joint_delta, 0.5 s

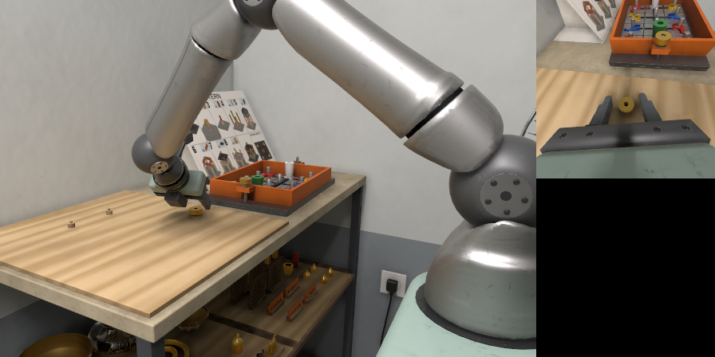R joints -3 47 -8 93 -66 47 -54, 640 -192 40, 17 -75 -64, -97 -22 0, 48. Torso joints 476. Base. Camera 52 559 328, 46 -86 -24, -88 -47 1

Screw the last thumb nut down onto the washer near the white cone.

R497514496498494493514452 B500500500
